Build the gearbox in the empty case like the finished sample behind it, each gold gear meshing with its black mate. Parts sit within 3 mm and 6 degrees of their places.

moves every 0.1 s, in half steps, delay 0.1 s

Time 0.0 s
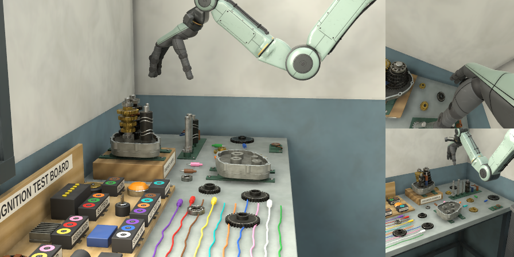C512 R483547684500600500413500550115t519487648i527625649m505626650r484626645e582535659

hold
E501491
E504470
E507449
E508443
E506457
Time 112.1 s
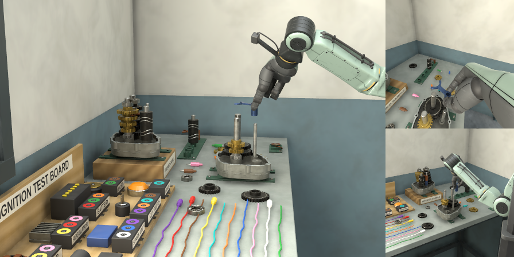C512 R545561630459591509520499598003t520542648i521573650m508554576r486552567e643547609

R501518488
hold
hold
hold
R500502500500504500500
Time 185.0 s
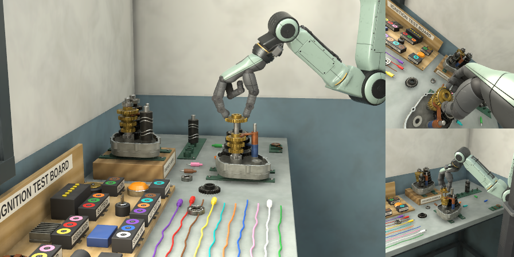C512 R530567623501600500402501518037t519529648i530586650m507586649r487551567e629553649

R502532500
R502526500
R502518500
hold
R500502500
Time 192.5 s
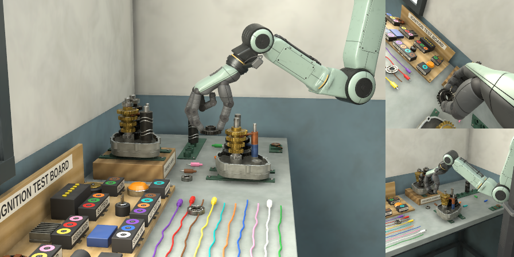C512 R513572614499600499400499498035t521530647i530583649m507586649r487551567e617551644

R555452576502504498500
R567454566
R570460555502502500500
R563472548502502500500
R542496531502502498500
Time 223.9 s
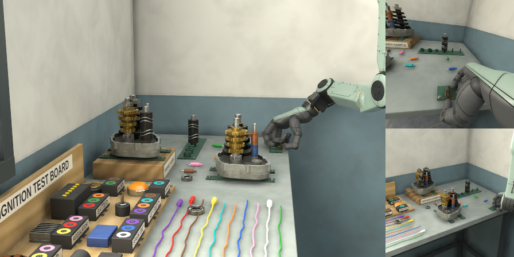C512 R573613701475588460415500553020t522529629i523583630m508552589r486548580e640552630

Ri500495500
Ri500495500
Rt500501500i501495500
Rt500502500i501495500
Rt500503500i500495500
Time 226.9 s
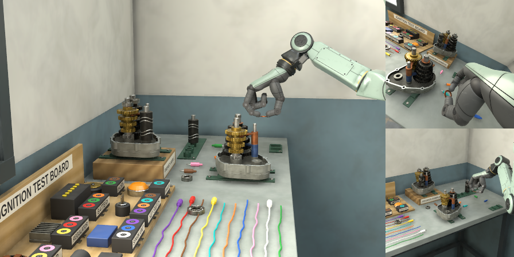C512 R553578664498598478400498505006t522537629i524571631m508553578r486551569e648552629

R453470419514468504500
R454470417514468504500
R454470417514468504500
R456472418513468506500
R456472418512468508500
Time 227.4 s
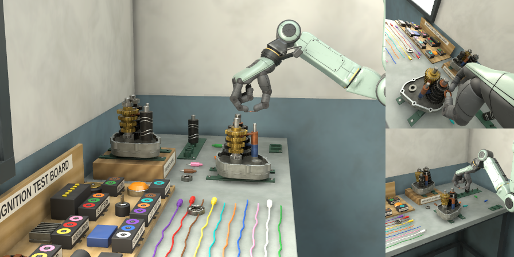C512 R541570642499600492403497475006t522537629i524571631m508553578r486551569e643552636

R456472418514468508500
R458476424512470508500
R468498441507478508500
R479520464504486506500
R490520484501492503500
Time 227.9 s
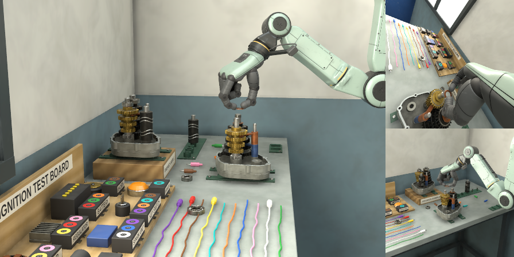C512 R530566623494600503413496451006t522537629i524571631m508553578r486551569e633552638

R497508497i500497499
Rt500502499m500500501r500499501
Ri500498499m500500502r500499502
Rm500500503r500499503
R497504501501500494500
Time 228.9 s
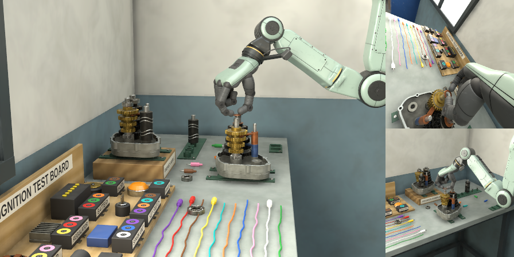C512 R529570623499600503414500449006t522537629i524571631m508553582r486550572e629552638

R501510498
R500510500
hold
hold
R500500500
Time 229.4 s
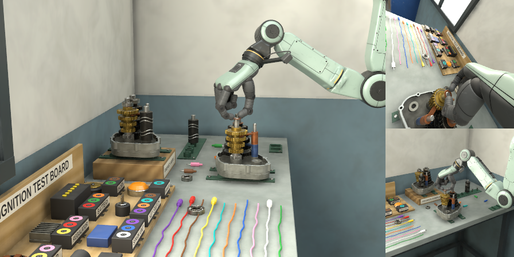C512 R529572623499600503414500449006t522537629i524571631m508553582r486550572e630552638

hold
R500502500
R500514500
R502524501
R502524501
R502518501
R503512499
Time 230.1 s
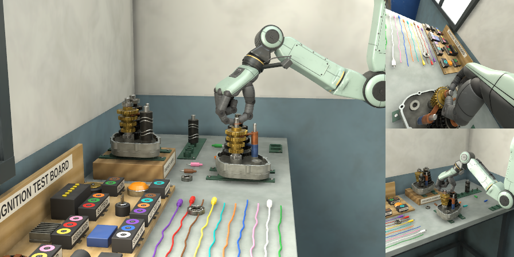C512 R529576623499600503414500449006t522537629i524571631m508553582r486550572e632552638

R500504500
R500500500
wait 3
Rt500501500i500499500
Rt500501500i500499500
Rt500499500i500501500
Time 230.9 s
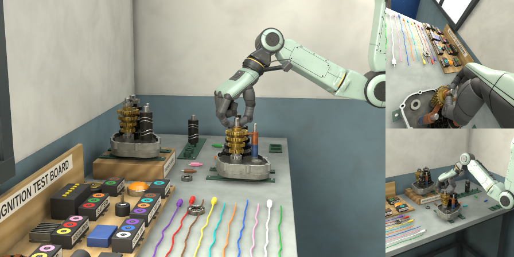C512 R529577623499600503414500449006t522537629i524572631m508553582r486550572e633553638

hold
Rt500498500i500502500
Rt500498500i500502500
Rt500495500i499507500m500500504r500499503
Rt500494500i499508500m500499506r500499505
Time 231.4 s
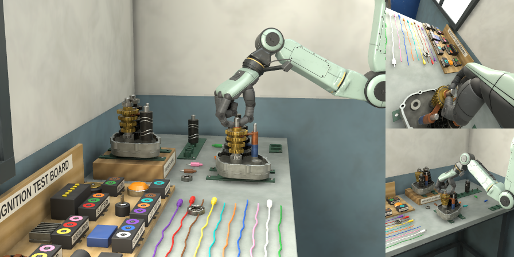C512 R529577623499600503414500449009t522535629i524573631m508553582r486550572e633553638

Rt500496500m500499506r500499506
Rt500499500m500500504
Rt500501500r500500503
hold
Ri500500499
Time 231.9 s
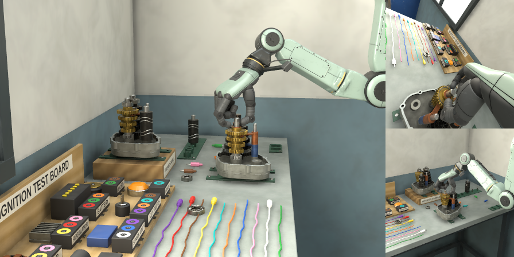C512 R529577623499600503414500449017t522531629i523581631m508553589r486549579e633553638

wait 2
R500484500
R500468500
R498450499
R496440498
R486450498
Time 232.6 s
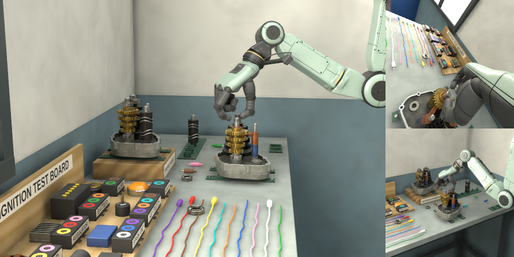C512 R529571623498600503414500449017t522531629i523581630m508553589r486549580e630552638

R478472496
R484488497
R494496499
hold
hold
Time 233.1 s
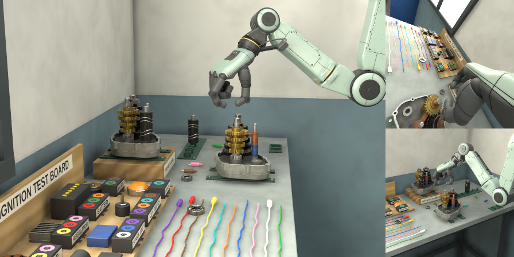C512 R526563622499600503414500449017t522531629i523581630m508553589r486549580e623552638

hold
hold
Rt500499501i500502503m500500501
Rt501493510i500510513m499501514
Rt501477519i501527520m498514539
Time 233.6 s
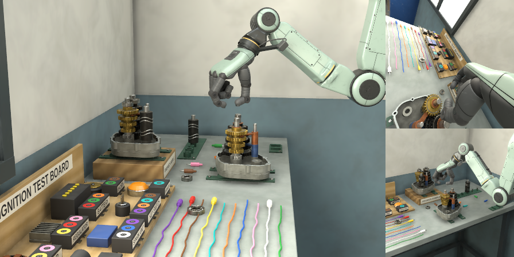C512 R526563622499600503414500449017t522531629i523582631m508553589r486549580e623552638

Rt499465518i506537515m499548555
Rt500465509i507527506m501564544
Rt497478501i506512500m502557521
Rt498490498i503506498m502532503
hold
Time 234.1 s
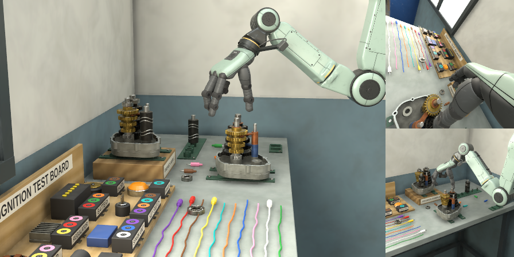C512 R526563622499600503414500449107t522491649i529621650m508613650r486549580e623552638

Ri501503499
hold
hold
hold
hold
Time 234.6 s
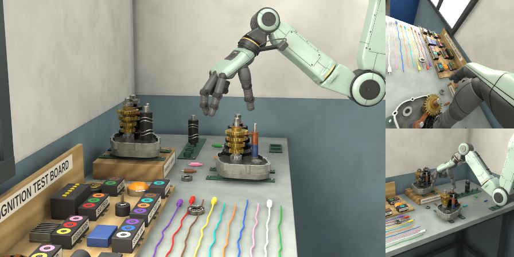C512 R526563622499600503414500449115t520487647i531624650m509625649r486549580e623552638

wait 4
R496486494500508500500t499505501i500499500m500498500
R490478489500516500500t499509501i500496500m500495500
R484496482500526500500t500511501i500494500m500492500
R479522475498534499500t500511500i500494499m500490500
R478536472498536499500t500511500i500494498m500489500
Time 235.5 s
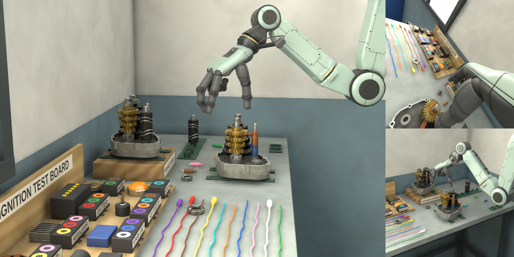C512 R523562619499600503407500463101t520497649i530616652m508619649r486549580e622551637

R478540472500536500500t500511500i500493499m500489501
R477540474499536502500t500511500i500492500m500489501
R477540478499536502500t500511500i500491500m500489500
R475540482499536502500t500511500i500490500m500489500
R474540484499536502500t500510500i500489500m500489500
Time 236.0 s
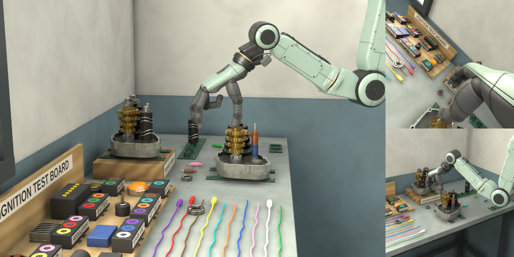C512 R517573612501600502400501497069t520514649i530604650m508601650r486549580e623551634

R475540488499536502500t500509500i500489500m500489500
R474540495499536502500t500508500i500489500m500489500
R472538498499536502500t500502500i500490500m500495500
R472538503499536502500t500502500i500495500m500496500
R472540507500536500500t500502500i500496500m500498500
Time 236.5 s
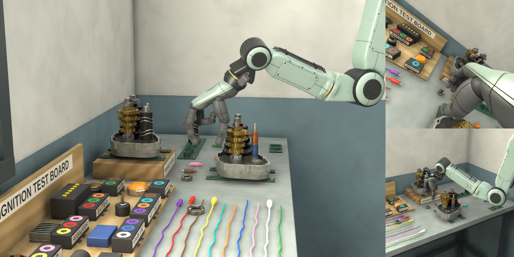C512 R509584610500600501405500531043t520525649i530587650m508587650r486549580e618551631

R470540513500538500500i500499499m500497499r500500499
R469538514499538502500t499500500i500499500m500499500r500499500
R471540515499536502500t500501500
R470540517499536502500t500504499i500498500m500498500r500500499
R470536517502534501500t500501500i500499500m499500500r500501500
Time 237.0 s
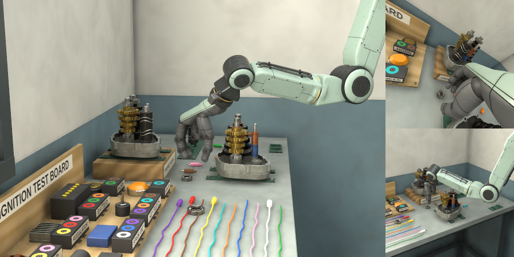C512 R501595614500600500422501562039t519526649i530585650m508585650r486548580e609548627

R475532515502530501500m500501500
R482524511499522502500m500501500r500500501
R490512507499512502500
R497502501
hold
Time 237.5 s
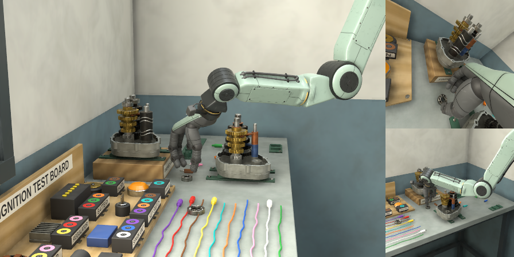C512 R496602617500600500437500577038t519527649i530584650m508585650r486549580e601545624

hold
R500520500
R500538500
R502536501
R500524500
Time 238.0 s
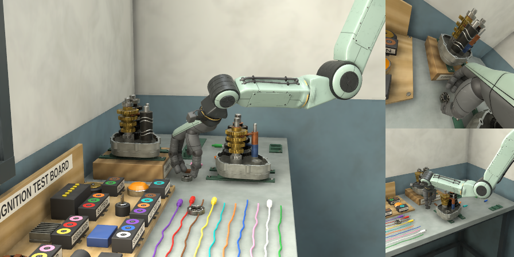C512 R496607617500600500436500577038t519527649i530584650m508585650r486549580e600545624

R500514500
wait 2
Rt500502500i500499500m500498500
Rt500506500i500495500m500495500
hold
Rt500505500i500495500m500495500
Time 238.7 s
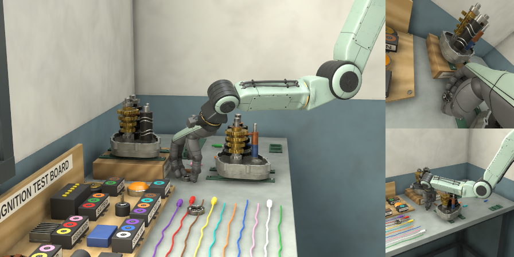C512 R496609617499600500436500577035t519529649i530583650m508583650r486549580e600544624

Rt500505500i500495500m500495500
Rt500505500i501495500m500495500
Rt500500499i500498500m500499500
Rt501507498i500498499m500498499r500500499
Rt501513496i499496498m500495497r500500496
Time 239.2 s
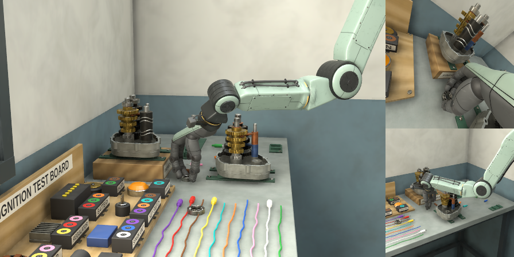C512 R496609617499600500436500577026t519532649i531577650m508578650r486549580e600544624

Rt502518496i499493498m500493497
Rr500500496
Rm499492497r500500497
Rt501515496i499492498r500500497
Rr500501497
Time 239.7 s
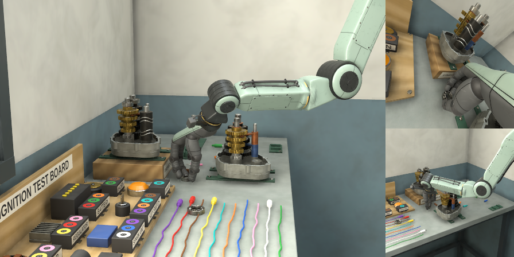C512 R496609617499600500436500577023t520535649i531577650m508577650r486549574e600544624

Rr500501497
R500496500
R502478501r500501497
R502454501
R500424500
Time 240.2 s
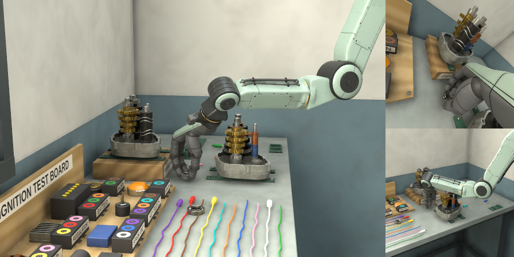C512 R496606617499600500436500577022t520535649i531577650m507577649r486550570e601545624

R502402501501498498500r500501498
R517394501501490498500
R535400505500480500500
R551418508500470500500
R559436510501464498500
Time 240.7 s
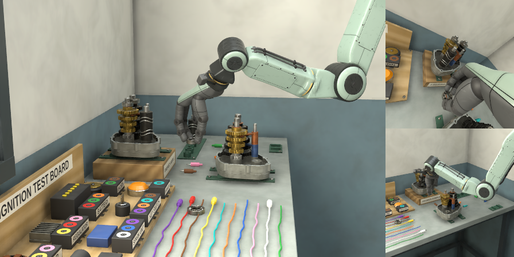C512 R501580618499600500429499570022t520535649i531577650m507577649r486551568e604546626

R562450509501462498500
R562456509501462498500
R562458509501462498500
R562458509501462498500
R562458509498462499500
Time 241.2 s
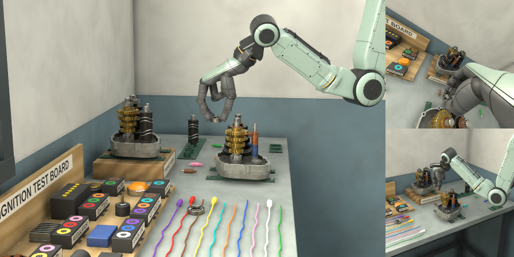C512 R518567620499600500409499541022t520535649i531577650m507577649r486551568e619551632

R559464510498464499500
R547488508501470498500
R532512506501480498500
R517516501499490497500
hold
